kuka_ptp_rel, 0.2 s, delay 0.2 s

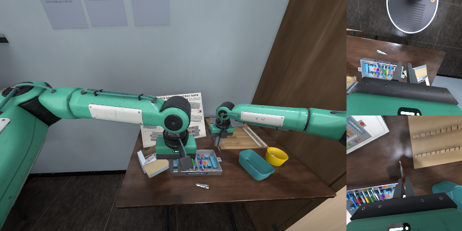R joints 106 46 -111 97 -81 79 -131, 615 -270 836, 1 -1 -100, -1 -100 1, 7. L joints 109 17 -88 118 109 -88 101, 388 -22 952, 0 0 -100, 1 100 0, 14. Torso joints 481. Base. Camera 145 -5 1297, 86 -3 -50, -4 -100 0

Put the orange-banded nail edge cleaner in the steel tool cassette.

R: PTP_REL {A1 0.74, A2 -1.57, A3 -0.77, A4 4.58, A5 -0.16, A6 -1.49, A7 6.08}
R: GRIP(0.0)
L: PTP_REL {A1 -0.05, A2 -0.02, A3 -0.05, A4 0.01, A5 -0.07, A6 0.04, A7 0.01}
